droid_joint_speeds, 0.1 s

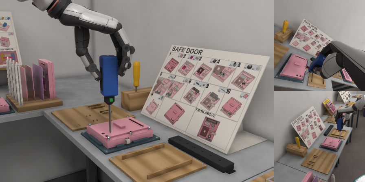R joints 88 -15 132 39 24 -61, 160 -493 222, 9 -20 -98, 35 -91 22, 37, tips 22 38 176, 29 96 178, 6 96 178, -18 91 173, -40 94 155. Torso joints 425. Base. Camera -609 -557 362, 97 -2 -25, -2 -100 1

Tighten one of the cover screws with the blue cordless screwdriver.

[0.00, 0.00, 0.02, 0.04, -0.01, -0.04, 0.84, 0.000, 0.000, 0.000, 0.000, 0.000, 0.000, 0.000, 0.000, 0.000, 0.000, 0.000, 0.000, 0.000, 0.000, 0.000, 0.000, 0.000, 0.000, 0.00]
